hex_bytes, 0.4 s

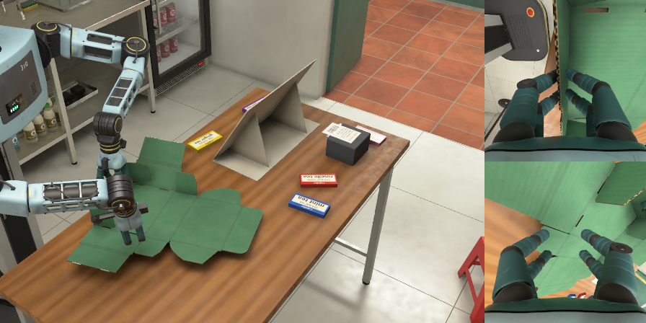R -304 1095 1119, -2 93 37, -28 -36 89, 45, tips 19 -30 131, 19 30 131, -19 31 131, -19 -30 131. L -407 1143 1358, -3 99 -12, 96 0 -29, 0, tips 19 5 130, 19 -7 130, -19 -7 131, -19 6 130. Base. Camera 1984, 0 61 79, 100 0 0

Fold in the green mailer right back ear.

77167F884701702B85990800800800800800800800800800800800800800800800800800800FFF800800800800800800800800800800800800800800800
